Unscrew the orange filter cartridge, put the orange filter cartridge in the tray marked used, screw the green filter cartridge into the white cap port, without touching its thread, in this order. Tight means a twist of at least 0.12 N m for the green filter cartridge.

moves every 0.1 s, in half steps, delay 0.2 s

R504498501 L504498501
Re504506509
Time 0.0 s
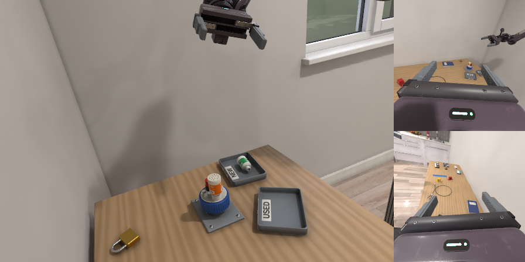C525 R514514377508529405406470483110e569446457 L631511294402507519518492598110e761526323

Re510514525
Re514520534 L503500503
Re516524537
R501498502e516526535
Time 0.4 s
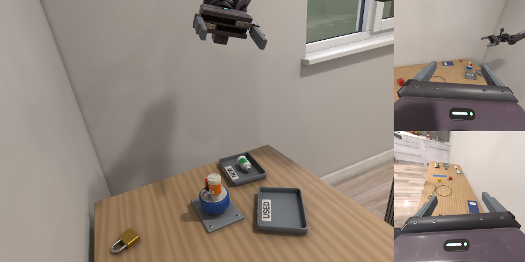C525 R514514377508529405406470483110e571449462 L631511294402507519518492598110e761526323

Re515526532
R502502500500504500460e514522528
R501514496500514498460e511508515
R498530491499526494460
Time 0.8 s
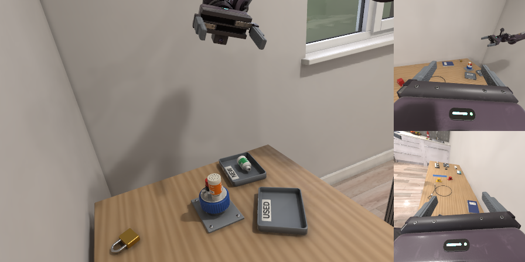C525 R514514377507529405406470484096e575455470 L631511294402508519518492598110e761526323

R495544486500538490464
R491554485501544488500
R491556485501546488500
R493556488501546488500
